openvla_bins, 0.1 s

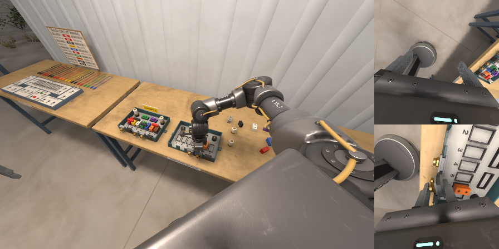R 56 147 759, 0 66 75, -2 -75 66, 31. L -506 194 341, 0 66 75, 7 -75 66, 110. Base. Head -28 49. Camera 758, 0 -66 -75

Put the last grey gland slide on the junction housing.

111 123 133 128 136 137 0 128 128 128 128 128 128 255 128 128 128 128 128
